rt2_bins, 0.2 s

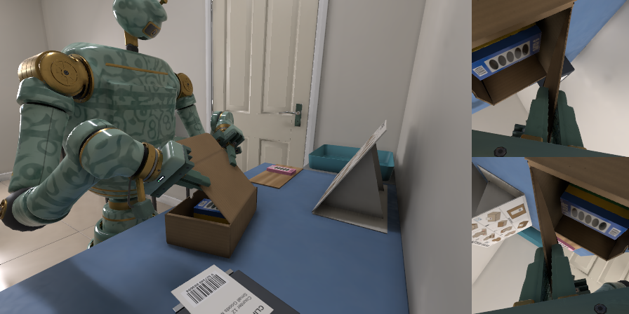R 479 -197 151, 35 80 -48, -73 -8 -68, 6. L 463 -21 149, 50 -72 -48, 73 6 68, 7. Base. Camera 735 -601 328, -39 89 -24, 91 41 2

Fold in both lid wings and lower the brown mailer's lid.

0 121 127 120 131 101 129 254 120 127 120 131 101 129 240 128 128 128
